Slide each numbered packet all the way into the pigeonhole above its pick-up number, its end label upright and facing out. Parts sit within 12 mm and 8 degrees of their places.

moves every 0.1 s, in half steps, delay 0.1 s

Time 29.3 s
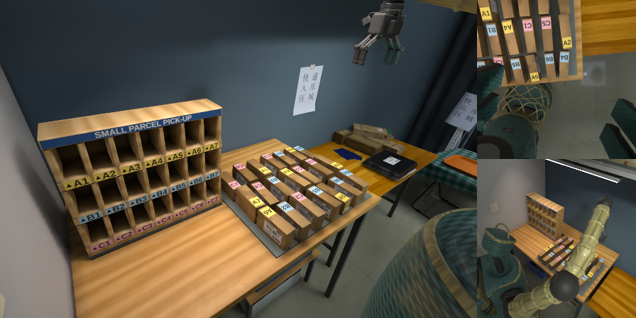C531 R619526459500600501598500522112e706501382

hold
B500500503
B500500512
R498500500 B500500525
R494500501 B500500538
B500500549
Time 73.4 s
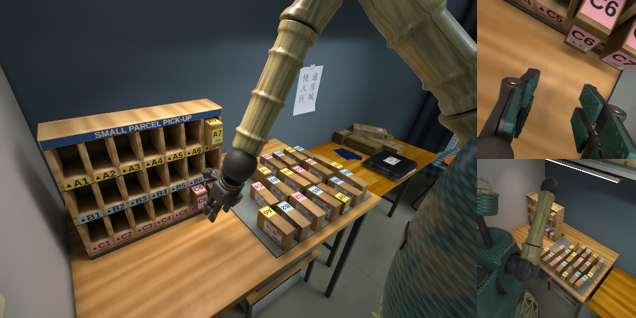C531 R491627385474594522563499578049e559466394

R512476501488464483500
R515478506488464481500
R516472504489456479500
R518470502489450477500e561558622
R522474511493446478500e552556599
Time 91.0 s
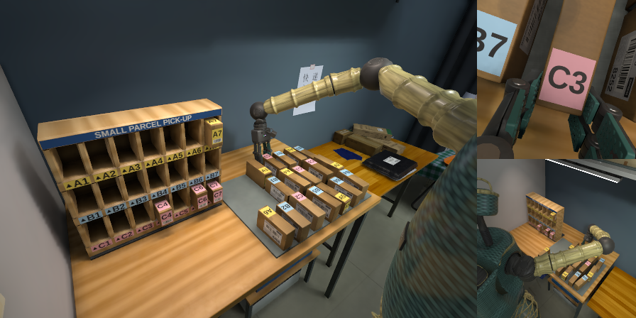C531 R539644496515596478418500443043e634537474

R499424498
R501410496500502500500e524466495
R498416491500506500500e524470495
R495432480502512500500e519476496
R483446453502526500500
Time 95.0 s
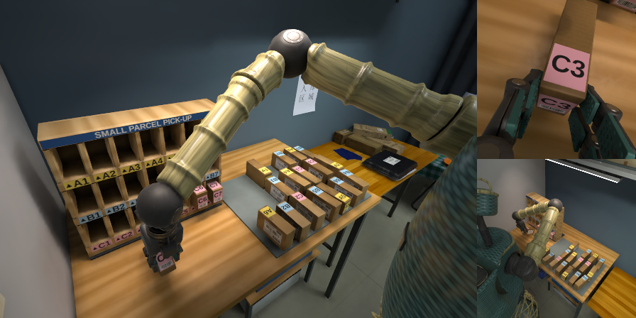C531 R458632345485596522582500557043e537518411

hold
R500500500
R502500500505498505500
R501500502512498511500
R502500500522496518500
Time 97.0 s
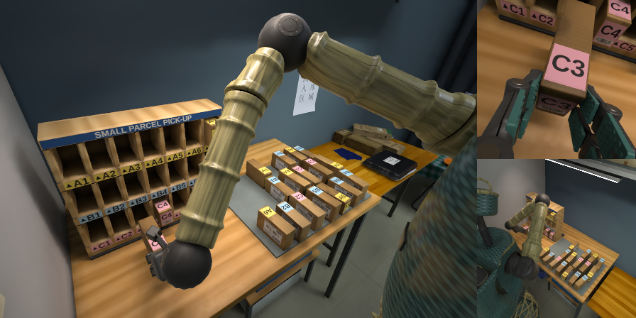C531 R459633345458572555581502559043e528510388

hold
R488498516503500503500e501504504
R476500533507500504500e501506506
R468500546505500503500e503504513
R465500549e506502518
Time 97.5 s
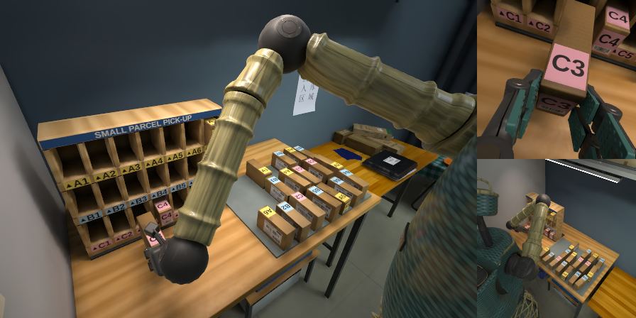C531 R454633351457570557581501559043e529511390

R465498551e507506522
R464498553
R464498555
R464500553
R465502551e505512522
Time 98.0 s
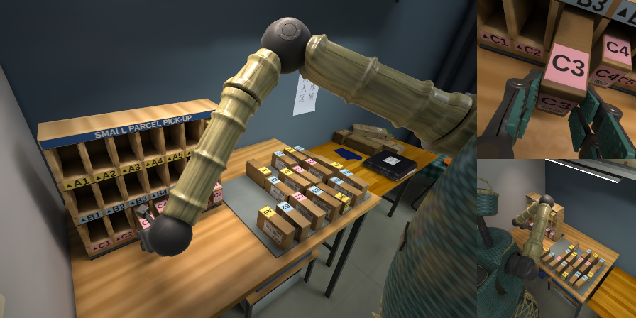C531 R443633367457569558581501559043e531512396

R465502551e505516522
R468504546e504514517
R475504537
R485502519
R497502505
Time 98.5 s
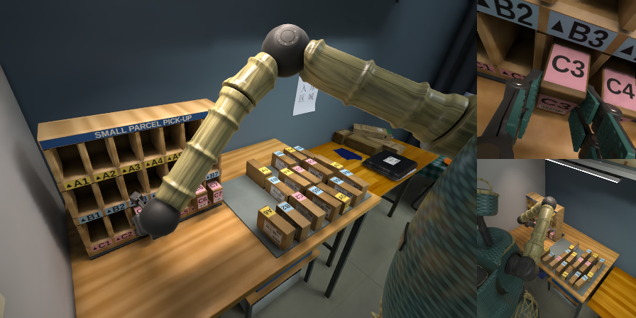C531 R437634376457569558581501559043e532515400

hold
hold
R500500500
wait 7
R500500500500500500506
hold
hold
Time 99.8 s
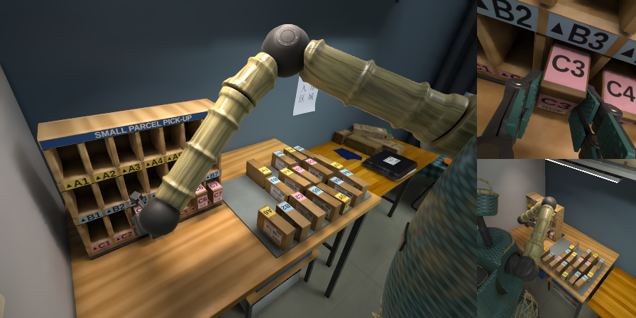C531 R437634376456569558581501559049e532515400

hold
R503500495
R515500479
R528500461
R538500445
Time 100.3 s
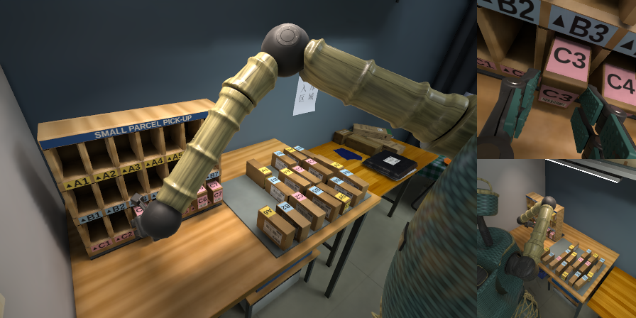C531 R440634372456569558581501559049e531513398

R545498441498498500500e496492485
R554496464495490495500e516482518
R562494499490478491511
R577488529483464486500
R590484546480456479500
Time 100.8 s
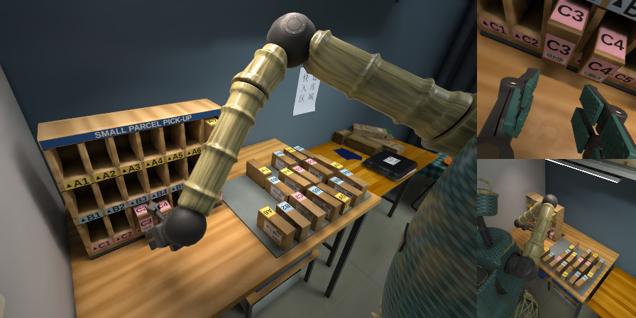C531 R456633366453575546570501571060e539506407

R594482554481452477500
R594484556483452475500e612454605
R591484559485452476500e611452587
R586486562487452476500e604446564
R580486559492456475500e588442536
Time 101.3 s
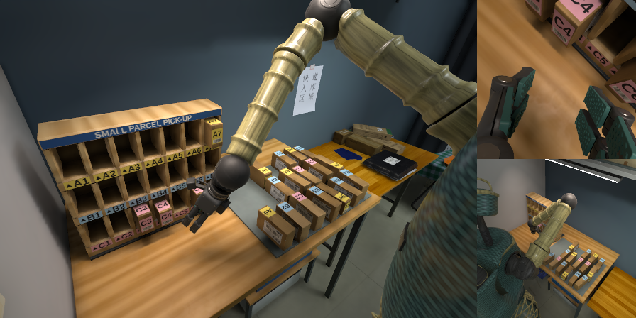C531 R483628383459590511529501596060e567492431

R573488555495458478500e567434504
R565488555496460481500e556440497
R561488554498464481500e560464517
R563490556498464481500e570496544
R565492561500460484500e585520566
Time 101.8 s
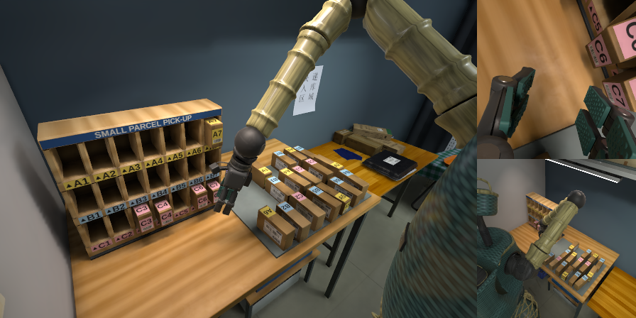C531 R500625397473596497494501600060e585481437

R566492567502456484500e595536576
R567494572502454484500e596538571
R568494578503450486500e593532558
R566496586505446489500e596536554
R562498591504446493500e600546555
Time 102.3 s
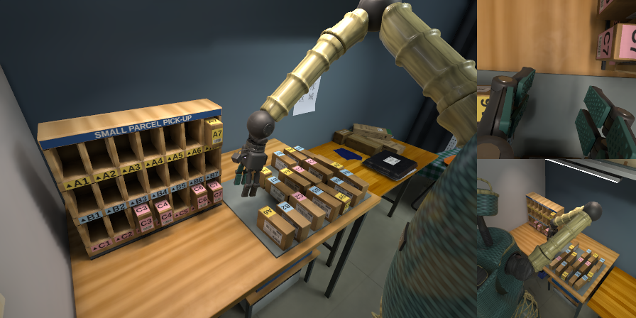C531 R516624416486599492454501589060e611490454

R557502596500446498500e605554552
R552506601498446501500e604560548
R544508599495446503500e597568542
R538508600494446507500e592572537
R535510601490448508500e583572530
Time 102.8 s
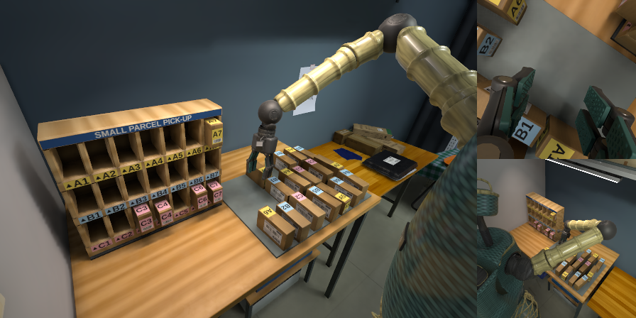C531 R530625442490598483417501555060e638508467

R533508603486448509500e566572524
R533508603484446506500e549568520
R535504601485448504500e529560515
R538500600485448504500
R540498596485448503500
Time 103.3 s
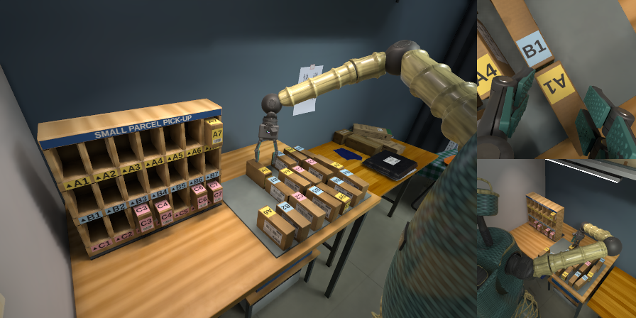C531 R541627473499593464400500505060e650525472

R542494597485448501500
R542492599484448498500
R540492596484448496500e455522506
R539490596485448494500e445526505
R532492582487456493500e442518502
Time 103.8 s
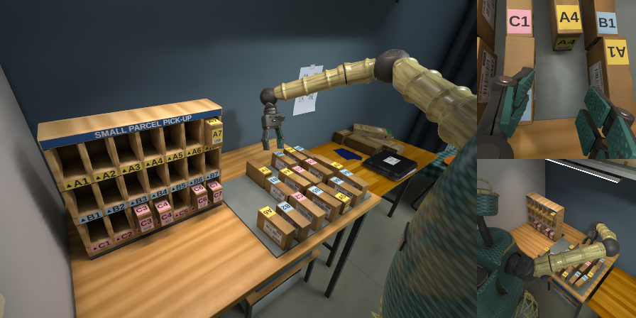C531 R552625497518587454407499462060e642532473

R523492559489468493500
R512494534495480495500
R503498511
R500498502502496499500
hold
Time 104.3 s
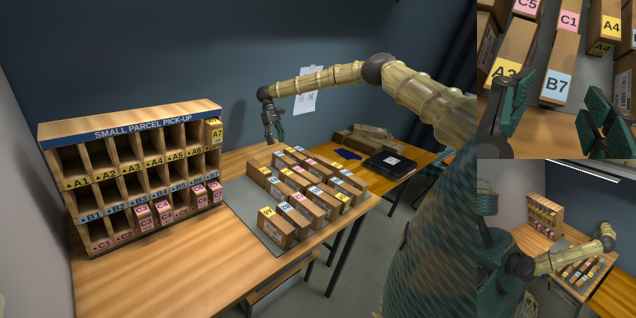C531 R555624506528584453415499448060e635533473

hold
R497508497
R499524496
R499542496
R499554498
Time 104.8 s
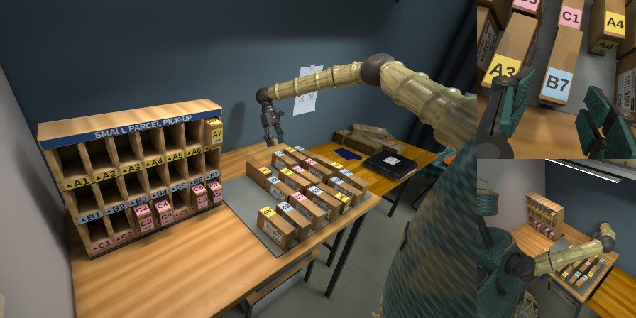C531 R555630506528584454415500448060e633535473

R500560500
R500562500
R500556498e489530502
R500546498e489530503
R500530498
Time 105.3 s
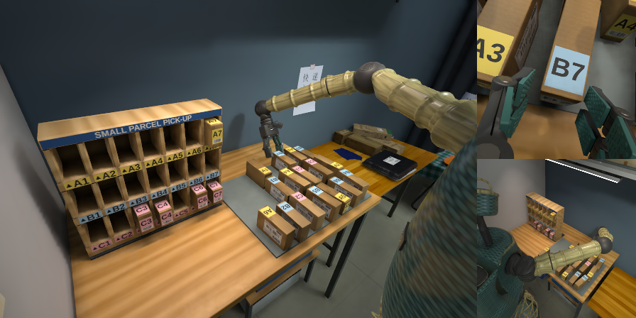C531 R555645506529584453415500448060e629543474

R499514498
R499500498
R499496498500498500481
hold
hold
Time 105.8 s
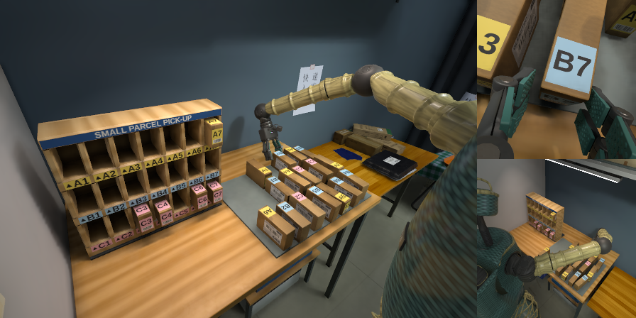C531 R555646506529584454415500447043e628544474

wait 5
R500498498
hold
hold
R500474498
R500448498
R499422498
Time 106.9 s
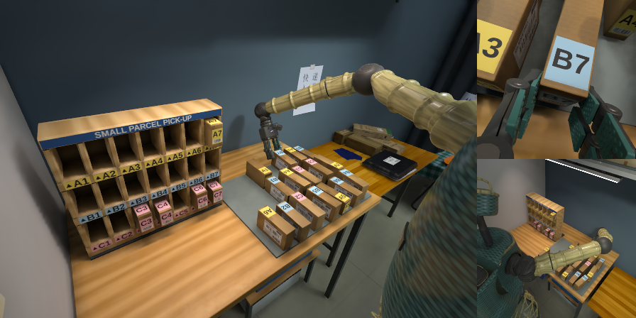C531 R555641506529584454415500447043e630540474

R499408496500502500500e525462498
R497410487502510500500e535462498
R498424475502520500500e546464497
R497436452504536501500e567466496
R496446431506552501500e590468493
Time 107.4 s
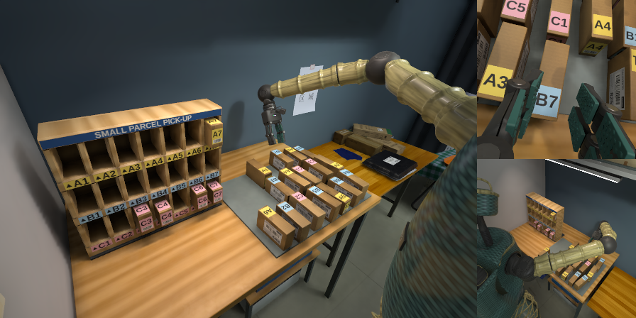C531 R554620501521585452408500461041e642530473

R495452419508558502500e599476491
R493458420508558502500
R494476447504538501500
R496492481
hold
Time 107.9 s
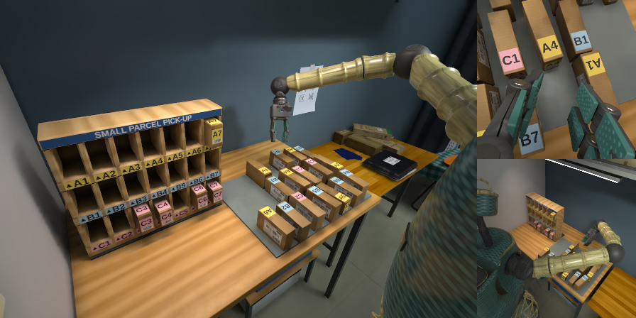C531 R553611485502588453400500497041e660526471

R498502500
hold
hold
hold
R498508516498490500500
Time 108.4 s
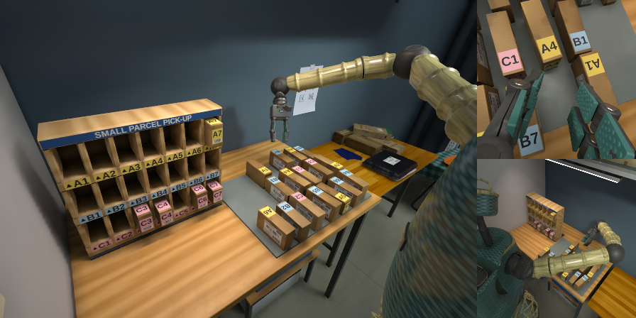C531 R553611485502588452400500498041e660526471

R498516534496478499519
R497528553496466499500
R496536567494458499500
R497538573494454499500
R497536571494454499500
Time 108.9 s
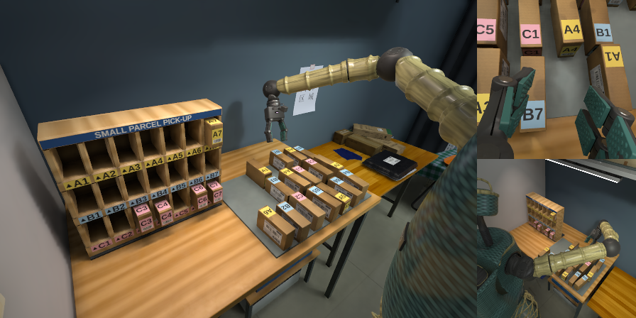C531 R553620503520585451407500462060e642530473

R498530557497462497500
R499520539499474498500
R499510520500486498500
hold
hold
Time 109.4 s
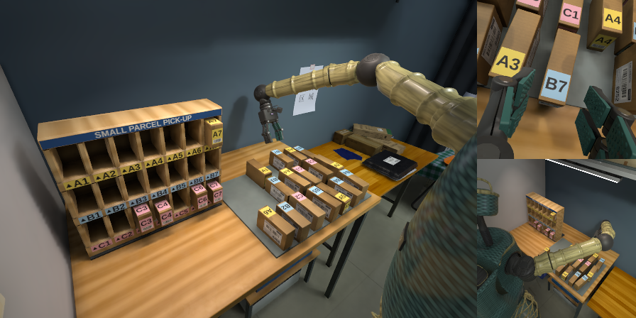C531 R553624510529584454415500448060e629534473

hold
R499514496
R499532496
R499550496e495530503
R500556498
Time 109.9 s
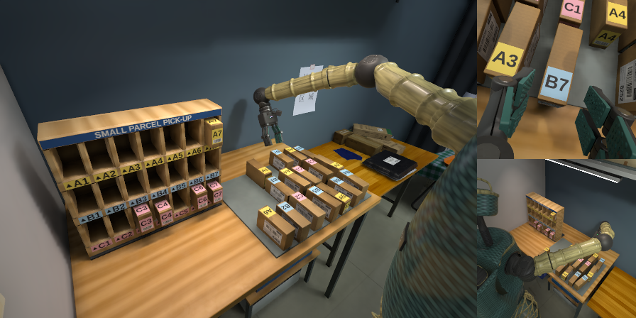C531 R552632509529584454415500448060e628537473

R502560499
R500558500
R499552498
R499542498
R499522498
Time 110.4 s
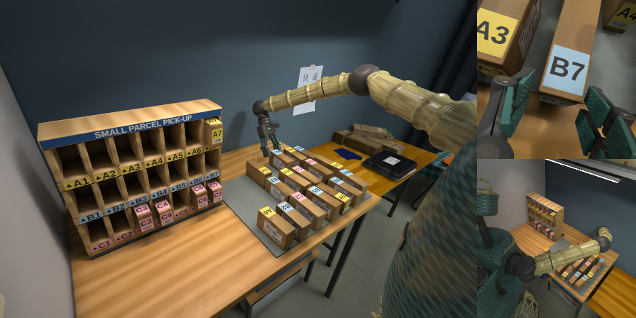C531 R552645510529584454415500448060e624544473

hold
R500498500
R500498500500500500479
hold
hold
